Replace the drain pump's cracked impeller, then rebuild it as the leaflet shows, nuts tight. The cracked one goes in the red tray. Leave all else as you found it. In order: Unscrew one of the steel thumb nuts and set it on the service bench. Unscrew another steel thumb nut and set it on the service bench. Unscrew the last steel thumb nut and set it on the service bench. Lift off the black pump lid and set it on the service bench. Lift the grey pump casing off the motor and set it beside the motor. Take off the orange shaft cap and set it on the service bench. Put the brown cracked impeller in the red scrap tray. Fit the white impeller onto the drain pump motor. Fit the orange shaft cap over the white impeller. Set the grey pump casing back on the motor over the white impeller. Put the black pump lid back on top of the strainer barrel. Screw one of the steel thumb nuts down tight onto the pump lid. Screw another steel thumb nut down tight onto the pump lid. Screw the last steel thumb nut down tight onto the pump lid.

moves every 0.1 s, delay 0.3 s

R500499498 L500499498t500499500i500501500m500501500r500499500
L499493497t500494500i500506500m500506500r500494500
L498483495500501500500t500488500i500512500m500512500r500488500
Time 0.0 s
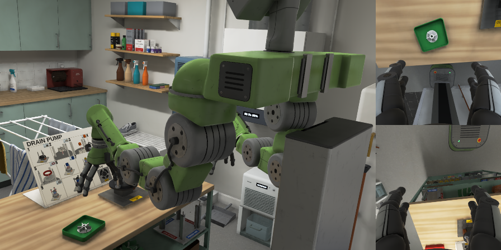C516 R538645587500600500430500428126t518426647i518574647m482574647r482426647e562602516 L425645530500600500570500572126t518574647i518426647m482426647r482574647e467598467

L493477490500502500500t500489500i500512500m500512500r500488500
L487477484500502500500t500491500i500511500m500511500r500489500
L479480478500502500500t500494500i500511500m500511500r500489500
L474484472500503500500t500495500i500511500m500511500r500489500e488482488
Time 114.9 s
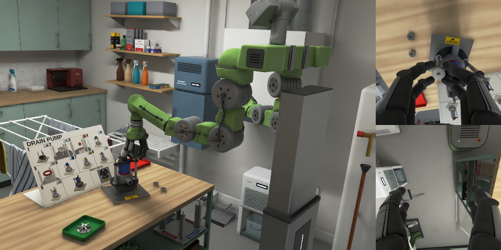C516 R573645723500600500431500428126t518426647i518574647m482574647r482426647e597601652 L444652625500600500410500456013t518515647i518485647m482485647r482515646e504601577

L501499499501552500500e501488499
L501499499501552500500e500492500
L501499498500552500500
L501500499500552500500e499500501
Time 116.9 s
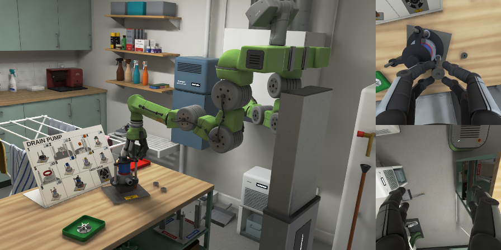C516 R573645723500600500431500428126t518426647i518574647m482574647r482426647e597602652 L445653625500600500577500564010t518513647i518487647m482486647r482514646e505590577

L501499499500494500500m500506500r500495500
L501499499500476500500i500501499m500506499r500495500
L501500499500457500500t500494497i500508496m500508496r500494497
L501500499501447500500t500490495i500515494m500513494r500489495
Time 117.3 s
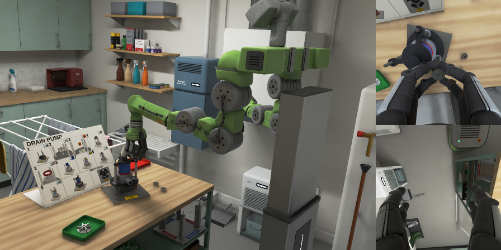C516 R573645723500600500431500428126t518426647i518574647m482574647r482426647e597601652 L444653625500600500574500567000t518507647i518492647m482491647r482509647e505593577

L500500498500446500500t500486493i500520491m500518491r500484492
L501499498500446500500
L501499499500445500500
L500499499500445500500t499489495i500514493m500513493r500489494
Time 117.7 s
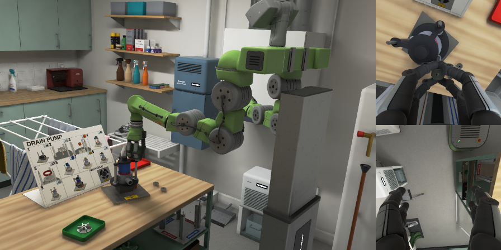C516 R573645723500600500431500428126t518426647i518574647m482574647r482426647e597601652 L444653625500600500520500598000t519504646i518497646m482493647r482506646e505597577

L500499499500445500500t499487494i500514492m500515492r500488494
L501500498499445500500
L502501496499444499500
L503501496500443499500
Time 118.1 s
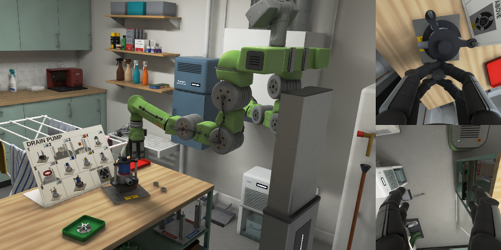C516 R573645723500600500431500428126t518426647i518574647m482574647r482426647e597601652 L444653625500600501443499582000t517509648i518501645m482493647r482501644e504601577

L505502495499443499500
L506502494498443499500t509484494i500498501m500510496r500495498
L507503496499443499500t507483493i500502499m500512495r500493497
L505503499500444499500i500505498m500513494r500490496
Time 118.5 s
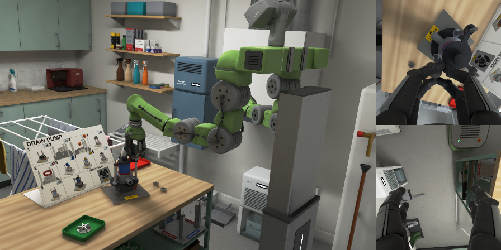C516 R572645723500600500431500428126t518426647i518574647m482574647r482426647e597601652 L443652626499600502401499516000t509513649i518507641m482494646r482502645e504605577

L505503501500445499500i500505498
L505503502500445499500i500504498r500489495
L504503503500445499500r500490495
L503503503500445499500t503488495i500498502m500506497r500496499
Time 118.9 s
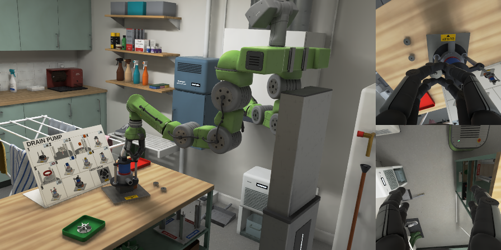C516 R572644722500600500431500428126t518426647i518574647m482574647r482426647e597601652 L443652624499600500422499437000t515512650i518504643m482494647r482505646e503610578

L502503504500445499500t503490496i500495502m500503498r500499499e499503501
L501503504500445500500e501500501
L500503504500446500500m500503498r500496498e501500501
L500502504500446500500t502489495e501502501
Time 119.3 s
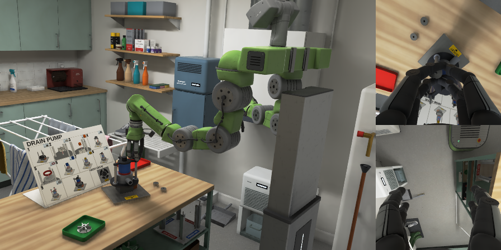C516 R573644722500600500431500428126t518426647i518574647m482574647r482426647e597601652 L444652623500600500504500400000t516513650i518505642m482495646r482507646e502613579

L499502503500445500500r500495498e500501501
L498502503500445500500t502490496i500494502
L498502502500445500500m500502499e499504501
L499502501500446500500m500499500r500497499
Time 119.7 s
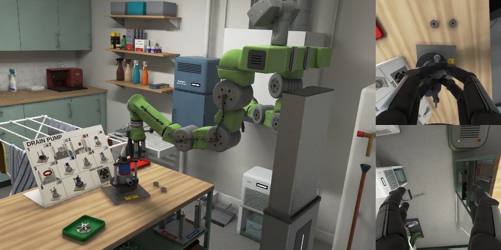C516 R573645722500600500431500428126t518426647i518574647m482574647r482426647e597601652 L445652624500600500568500427000t516512649i518504642m482496646r482508646e502613579

L499502500500450500500m500498500r500498498
L498502500500468500500m500497500r500499499
Lr500500499
Li500495502m500497500r500500499
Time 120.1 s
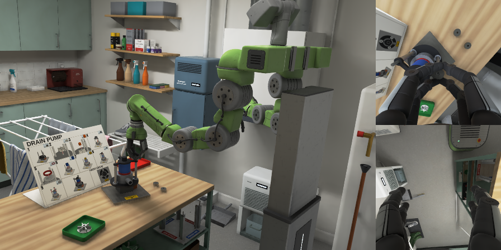C516 R573645723500600500431500428126t518426647i518574647m482574647r482426647e597601652 L445652624500600500600500499000t517512649i518502641m482498645r482507646e502615579

Lm500496500r500501499
L498502499499500500500t501492497i500494503
L497501499t501496498i500491504m500492502r500505501
L497501499500503500500t501504499i500484505m500486503r500510502
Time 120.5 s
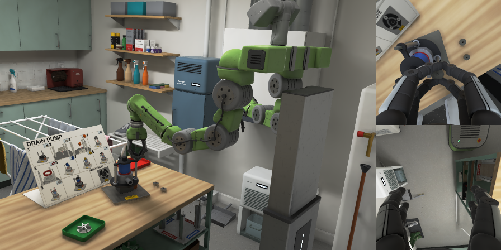C516 R573645723500600500431500428126t518426647i518574647m482574647r482426647e597601652 L445652625500600501598500518000t517511649i518502641m482496643r482508645e501616579

L497501499500521500500t501508499i500479505m500482503r500513502
L497500499500542500500t501508499i500477505r500509501
L496500499500552500500t501504500i500477507m500486504r500504501
L496501499500553500500t500500499i500478507r500499500
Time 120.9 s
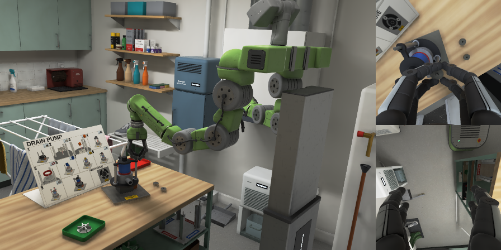C516 R573645723500600500431500428126t518426647i518574647m482574647r482426647e597601652 L445652625500600500600500507000t518515648i518500640m482492644r482516646e502615579

L499501499500553500500t500498499i500495502m500500501e503489498
Re500503501 L502499498500553501500i500503500m500503500r500498500
L503498498500553501500t500499500i500506499m500504500r500498500
L502499498500552500500t500499500i500505499r500498500
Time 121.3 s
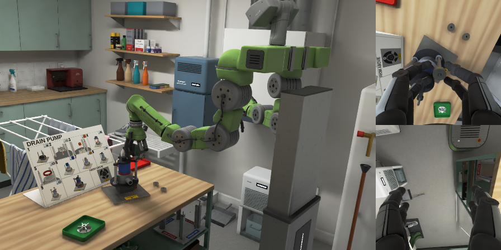C516 R572645723500600500431500428126t518426647i518574647m482574647r482426647e597601652 L444653625500600500576500435025t518518647i518477647m482480647r482519647e502611578

L501499499500552500500t500499500i500504500
L500500500500552500500t500499500
L500500500500552500500r500499500
L500500499500552500500t500499500e501488500
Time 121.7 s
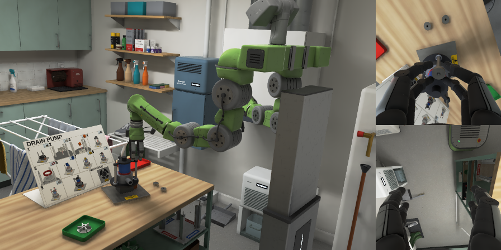C516 R573645723500600500431500428126t518426647i518574647m482574647r482426647e597602652 L444652624500600500498500400018t518517647i518483647m482484647r482517647e503608578

L501499498500552500500m500501500r500499500
L501499498500552500500t500499500i500501500r500499500
L501499499500552500500
L501499499500552500500
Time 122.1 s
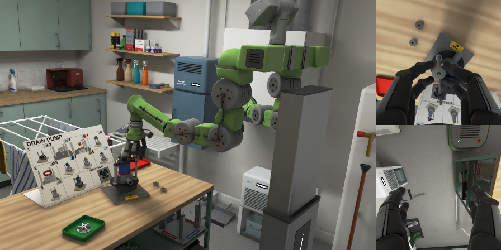C516 R572645723500600500431500428126t518426647i518574647m482574647r482426647e597602652 L444653625500600500436500424016t518516647i518484647m482484647r482516647e504603577

L501499499500552500500
L500500499500552500500
L500500499501552500500e500489500
L501499499501552500500
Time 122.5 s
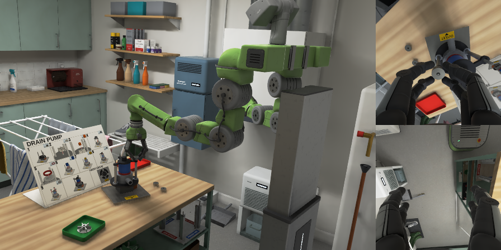C516 R573645723500600500431500428126t518426647i518574647m482574647r482426647e597602652 L444653624500600500400500501014t518515647i518485647m482485647r482515646e504600577

L501499499500552501500e500497500
L501499499500552501500
L501499499500552500500e499500501
L500499499500552500500
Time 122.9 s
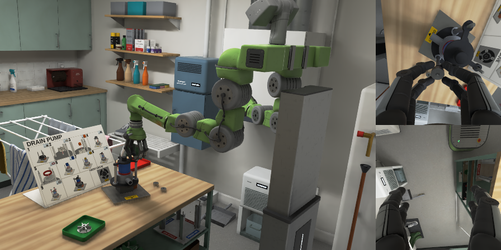C516 R573645723500600500431500428126t518426647i518574647m482574647r482426647e597602652 L444653625500600500423500564014t518515647i518485647m482485647r482515646e505597577

L500500499500552500500e499501501
L501500499500552500500
L501500498500552500500
L501499498501552500500
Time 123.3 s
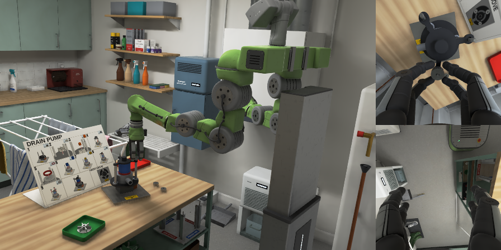C516 R573645723500600500431500428126t518426647i518574647m482574647r482426647e597602652 L444653625500600500500500600014t518515647i518485647m482485647r482515646e505596577

L501500499501552500500
L500500499500549500500
L500499499500531500500
hold
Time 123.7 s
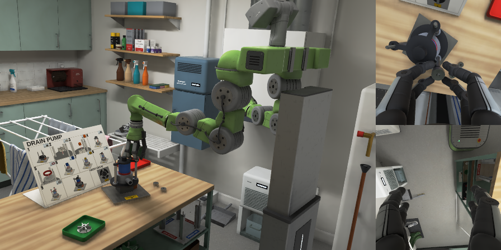C516 R573645723500600500431500428126t518426647i518574647m482574647r482426647e597602652 L444653625500600500563500578014t518515647i518485647m482485647r482515646e505594576

hold
hold
L501499499500500500500
hold
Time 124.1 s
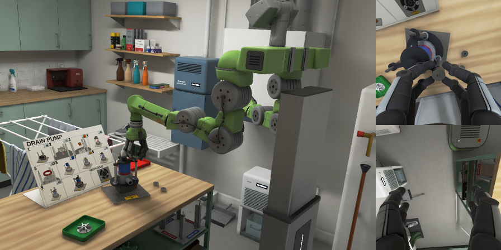C516 R573645723500600500431500428126t518426647i518574647m482574647r482426647e597602652 L444653625500600500582500558014t518515647i518485647m482485647r482515646e505592576

Lt500495500i500506500m500506500r500495500
L501500499500499500500
L501500499500498500500t500494500i500506500m500506500r500495500e499505501
L501500498500498500500t500495500i500506500m500506500r500499500
L500499499500498500500t500495500i500506500m500501500
L500499499t500498499i500504498m500504498r500496499
L501499499500486500500t500494497i500508495m500510495r500489496
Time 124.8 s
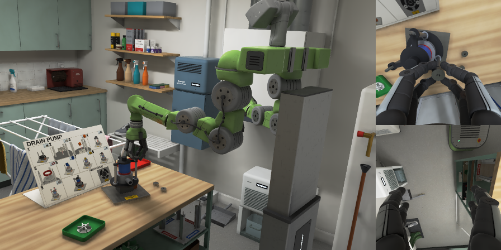C516 R573645723500600500431500428126t518426647i518574647m482574647r482426647e597603652 L444653625500600500581500559003t518509647i518491647m482490647r482512647e505594576

L501499499500465500500t500493496i500510494m500513494r500486495
L500499499500450500500r500488495
L500499499500445500500t500493496i500510495m500513494
L500498500500444501500t500492496i500511494m500514493r500490495
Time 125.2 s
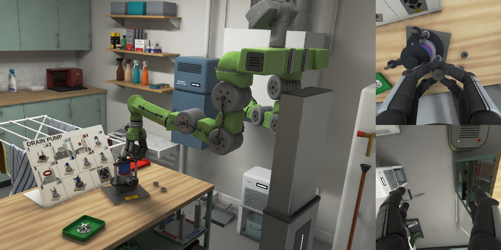C516 R573645723500600500431500428126t518426647i518574647m482574647r482426647e597603652 L444653625500600500570500572000t518507647i518495646m482491647r482509646e505595577

L500498500500444501500t500491495i500513493m500515492r500489494
L500498500500444500500t500490495m500516492
L500498499500444500500i500514493
L500498500500444500500r500488494
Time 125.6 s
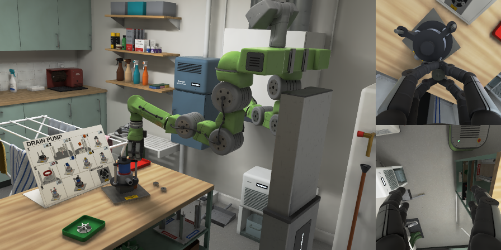C516 R573645723500600500431500428126t518426647i518574647m482574647r482426647e597603652 L444653624500600500496500600000t518507646i518495645m482493646r482506645e505600577

Re499499501 L500498500500444500500e498506502
L500498500500445500500
L500498500500445501500
L500498500500444501500
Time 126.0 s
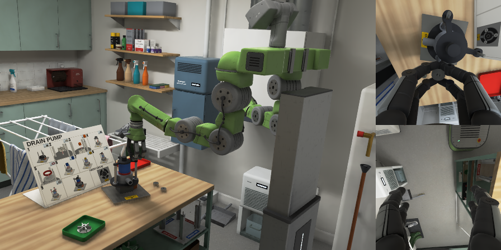C516 R573645723500600500431500428126t518426647i518574647m482574647r482426647e597602652 L444653624500600500423500564000t519506646i518495645m482494646r482505645e504604577

L500498500500444500500
L500498499500444500500
L500498499500444500500
L500498500500444500500
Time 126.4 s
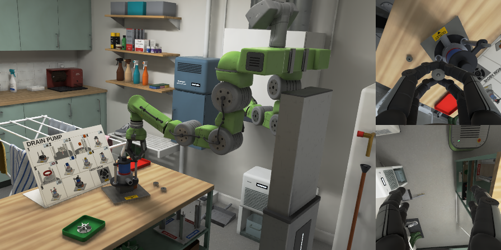C516 R573645723500600500431500428126t518426647i518574647m482574647r482426647e597602652 L444653624500600500403500476000t519506646i518495645m482494646r482505645e503608578

L500498499500444500500
L500498499500444500500
L500499499500444500500e499502501
L500498499500444501500
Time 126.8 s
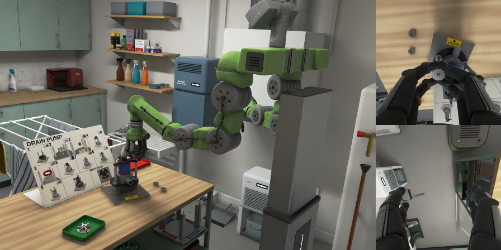C516 R573645723500600500431500428126t518426647i518574647m482574647r482426647e597602652 L444653624500600500444500417000t519507646i518495645m482494646r482505645e503612579

L500498499500445501500e498500501
L500498499501445500500e498498501
L500498499501444500500e498498500
L500499499500444500500e498500501
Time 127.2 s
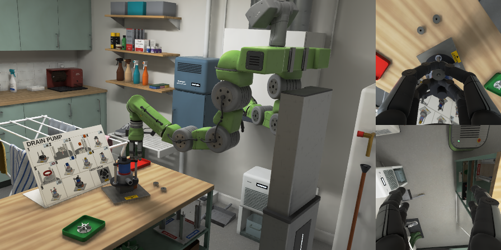C516 R573645723500600500431500428126t518426647i518574647m482574647r482426647e597602652 L444653624500600499524499403000t519507646i518495645m482494646r482505645e502613579

L500498499500444500500
L501498499500444500500
L500499499500444500500
L500498500500457500500
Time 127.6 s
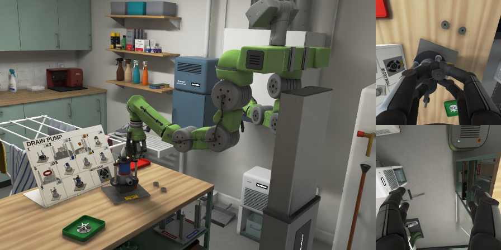C516 R573645723500600500431500428126t518426647i518574647m482574647r482426647e597602652 L444653624500600500588500452000t519507646i518496645m482494646r482506645e502614579

L501498499500479500500
hold
hold
hold
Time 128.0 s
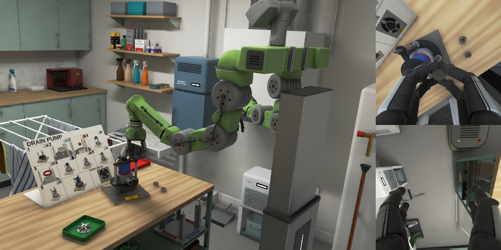C516 R573645723500600500431500428126t518426647i518574647m482574647r482426647e597602652 L444653624500600500598500520000t519507646i518496645m482494646r482506645e501617580

hold
L501498500500499501500t500496498i500504498m500506497r500496498
L501498500500502501500t500502501i500497501m500498501r500503501
L501498500500521500500t500507501i500491502m500492501r500509502
L501498500500541500500t500507501i500491501m500490501r500511502
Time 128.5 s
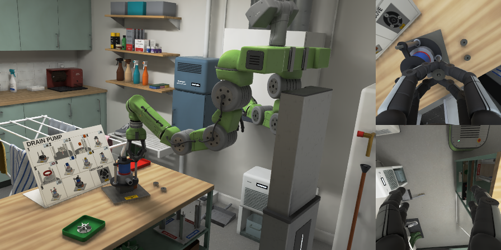C516 R573645723500600500431500428126t518426647i518574647m482574647r482426647e597602652 L444653624500600500598500521000t519507646i518495645m482494646r482506645e501617579

L501499499500550500500i500492500m500490500r500510501
L501500499500552500500i500496500m500496500r500505500
L500500499500552499500r500499500
L501499498500552500500m500501500
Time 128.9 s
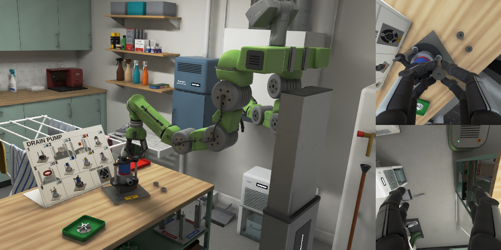C516 R573645723500600500431500428126t518426647i518574647m482574647r482426647e597602652 L444652625500600500596500472011t519514647i518487646m482485647r482516647e502615579

L501499498500552500500m500501500
L501500499500553500500
L500500499500552500500
L501499499500552500500
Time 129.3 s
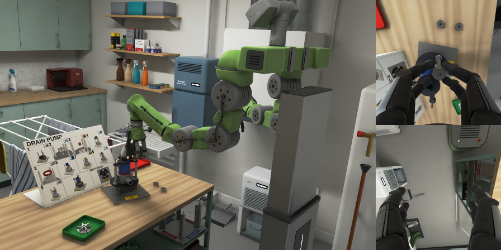C516 R573645723500600500431500428126t518426647i518574647m482574647r482426647e597602652 L444652625500600500548500412013t519515647i518485646m482484646r482515647e503612579

L501499499500552500500
L501499499500552500500
L500499499500552500500
L500499498500552500500
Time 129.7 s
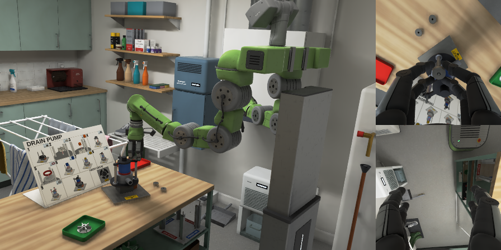C516 R573645723500600500431500428126t518426647i518574647m482574647r482426647e597602652 L444652625500600500472500404013t519515647i518485646m482485646r482515647e503608578

L501500499500552500500
L501500499500552500500
L501499499500552500500
L501499499500552500500
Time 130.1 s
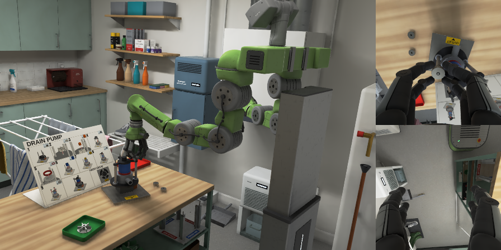C516 R573645723500600500431500428126t518426647i518574647m482574647r482426647e597602652 L444652625500600500408500460013t519515647i518485646m482485646r482515647e504605578

L501499499501552500500
L500499499501552500500
L500499498500552500500
L501499499500552501500
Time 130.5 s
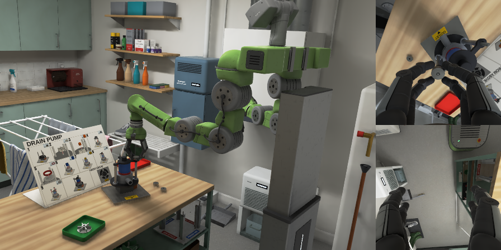C516 R573645723500600500431500428126t518426647i518574647m482574647r482426647e597602652 L444652625500600500404500527013t519515647i518485646m482485646r482515647e504601577

L501499499500552501500
L501500499500552500500
L501500499500552500500e499497501
L500499499500552500500e499501501
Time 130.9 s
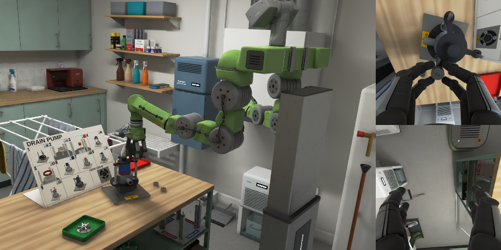C516 R573645723500600500431500428126t518426647i518574647m482574647r482426647e597602652 L444652625500600500450500587013t519515647i518485646m482485646r482515647e505598577

L500499499500552500500
L500500499500553500500e499500501
L501500498501552500500
L501499498500548500500
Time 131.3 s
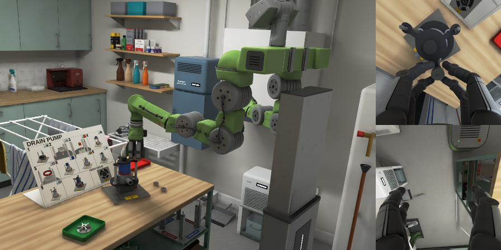C516 R573645723500600500431500428126t518426647i518574647m482574647r482426647e597602652 L444652625500600500526501597013t519515647i518485646m482485646r482515647e505597577

L501499499500531500500
hold
hold
hold
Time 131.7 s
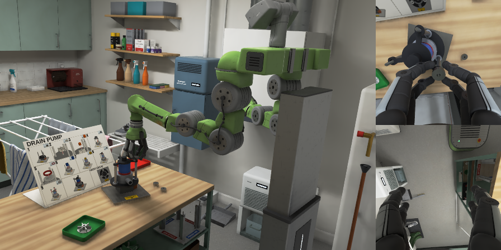C516 R573645723500600500431500428126t518426647i518574647m482574647r482426647e597602652 L444653625500600500580500560013t519515647i518485646m482485646r482515647e505595577

hold
L500499498
L500497498
L500497499
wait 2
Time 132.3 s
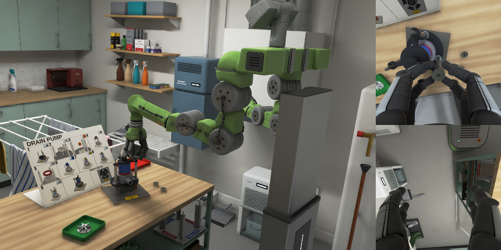C516 R573645723500600500431500428126t518426647i518574647m482574647r482426647e597602652 L444652624500600500580500560013t519515647i518485646m482485646r482515647e505595577

Lt500495500i500504500m500504500r500495500
L501499499500499500500t500494500i500505500
L501499499500498500500t500494500m500505500r500495500
Lt500494500i500505500m500505500r500494500
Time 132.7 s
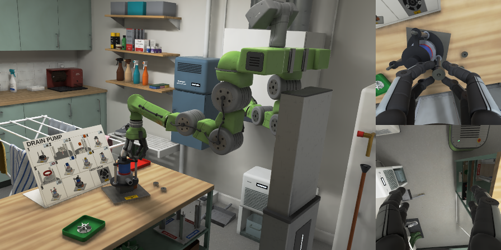C516 R573645723500600500431500428126t518426647i518574647m482574647r482426647e597602652 L444652625500600500580500560009t519512647i518487647m482486647r482513647e505595577

L501499499500499500500t500495500i500505500m500500499r500499500
L501499499500495500500i500505500m500499499r500500499
L500500499500476500500t499498499i500502499m500504499r500495498
L500500499500455500500t499494496i500507496m500510497r500490496
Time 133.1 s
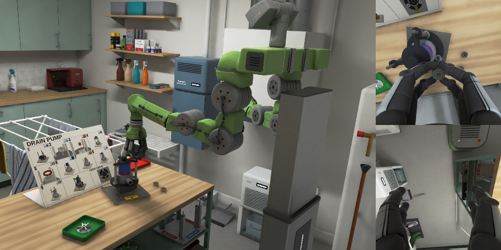C516 R573645723500600500431500428126t518426647i518574647m482574647r482426647e597602652 L444652625500600500578500562000t519506647i518491647m482489647r482510648e505595577

L500499499500446500500t500492496i500510495m500513496r500487496
L500499499500444501500t500491496i500511495m500512495r500488495
L500499499500444501500t500490496i500512495m500512495r500488495
L500499499500444500500t500489495i500514494m500514494r500487494
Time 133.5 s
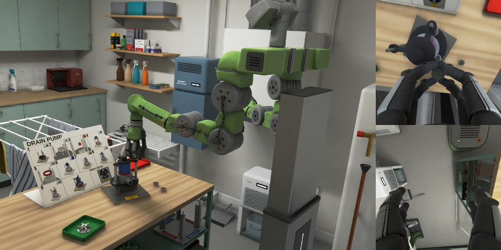C516 R573645723500600500431500428126t518426647i518574647m482574647r482426647e597602652 L444652625500600500524500597000t519505647i518493646m482492646r482505646e504598577

L500499499500444500500t500488494i500516492m500515493r500486493
L500499499500444500500
L500499499500445500500r500486493
L500499499500444500500
